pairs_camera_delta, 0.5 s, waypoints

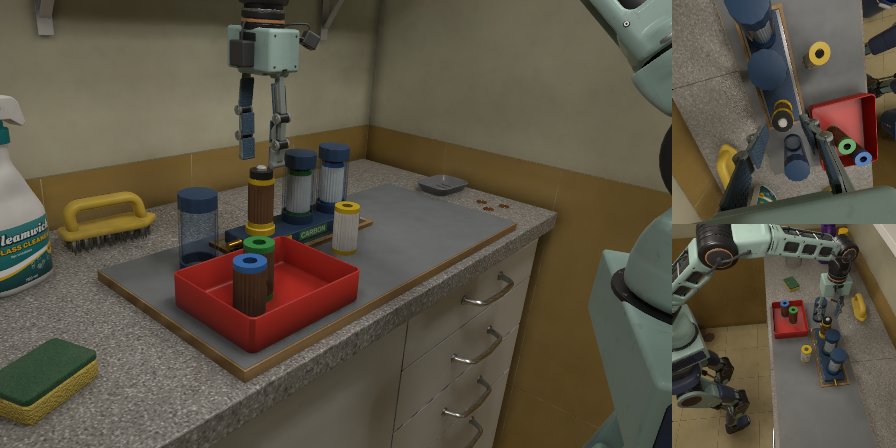R -117 -117 861, -6 93 36, 76 28 -59, 56. Base. Camera 1268, 7 -93 -36

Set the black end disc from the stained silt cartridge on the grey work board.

position x=+0 y=+18 z=+9 rotation rx=+0.3 ry=+0.6 rz=+0.1 grip=-25
